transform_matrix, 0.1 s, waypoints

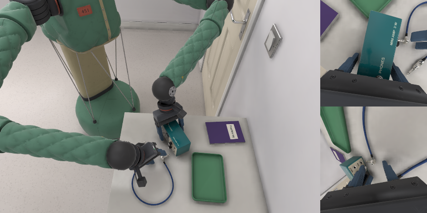R 867 -219 35, 10 60 -79, -29 -74 -60, 50. L 822 -99 24, 36 -10 -93, -26 -96 0, 84. Camera 1129 -456 808, -44 42 -79, 67 74 1
right matrix: 0.950 -0.294 0.100 0.867 -0.293 -0.742 0.603 -0.219 -0.103 -0.603 -0.791 0.035; gripper: 0.050
left matrix: 0.895 -0.263 0.361 0.822 -0.245 -0.965 -0.096 -0.099 0.373 -0.003 -0.928 0.024; gripper: 0.084

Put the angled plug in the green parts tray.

right matrix: 0.949 -0.300 0.098 0.867 -0.296 -0.737 0.608 -0.219 -0.111 -0.606 -0.788 0.036
left matrix: 0.893 -0.264 0.365 0.821 -0.245 -0.964 -0.099 -0.099 0.378 -0.001 -0.926 0.024
